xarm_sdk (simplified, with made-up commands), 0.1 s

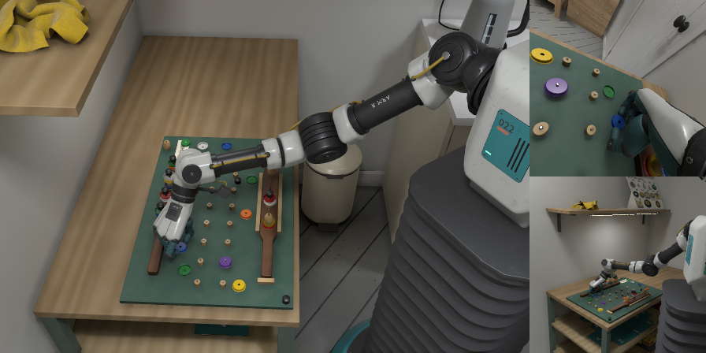R 536 -440 11, 1 1 -100, 86 52 1, 15, tips 17 25 107, 17 66 108, 7 44 71, -10 40 63, -21 39 57. Base. Camera 769 324 1048, -37 -60 -71, -85 53 0
arm.set_servo_cartesian([535.8, -440.0, 10.6, 179.2, -0.1, 121.2])
arm.set_gripper_position(129)
arm.move_thumb(17.1, 25.5, 106.5)
arm.move_index(17.3, 66.2, 108.0)
arm.move_middle(6.5, 43.9, 70.8)
arm.move_ring(-9.8, 40.1, 62.8)
arm.move_little(-20.8, 39.1, 56.9)
base.move(0.0, 0.0, 0.0)

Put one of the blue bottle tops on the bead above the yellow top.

arm.set_servo_cartesian([512.9, -434.3, 34.0, 179.3, -0.2, 126.6])
arm.set_gripper_position(0)
arm.move_thumb(17.1, 28.4, 105.5)
arm.move_index(18.3, 60.2, 105.9)
arm.move_middle(6.5, 43.9, 68.6)
arm.move_ring(-9.8, 40.2, 60.6)
arm.move_little(-20.4, 39.5, 55.9)
base.move(0.0, -0.1, 0.0)
